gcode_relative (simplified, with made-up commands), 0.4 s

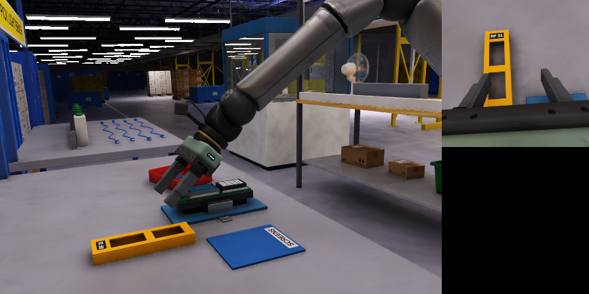R 668 -273 933, 71 1 -70, 1 -100 0, 76. Camera 815 393 1161, -36 -91 -20, -93 38 -4

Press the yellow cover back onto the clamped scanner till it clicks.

G91 G1 X47.7 Y36.8 Z-21.1 A-0.1 B-0.6 C0.0 S75.9
